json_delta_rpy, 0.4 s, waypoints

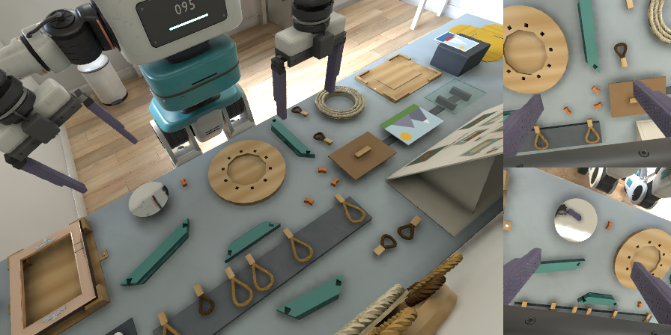R 317 -309 1033, 2 25 -97, -17 95 25, 128. L 420 131 1023, 0 0 -100, 0 100 0, 128. Base. Camera 784 -198 1420, -55 25 -79, 54 84 -11

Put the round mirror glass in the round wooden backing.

{"right": {"position": {"x": 10.9, "y": 14.3, "z": 0.9}, "rotation": {"roll": -7.2, "pitch": 0.1, "yaw": 12.4}}, "left": {"position": {"x": 0.1, "y": 0.2, "z": -0.4}}, "base": {"forward": -0.3, "left": 0.0, "turn_left": 0.0}}
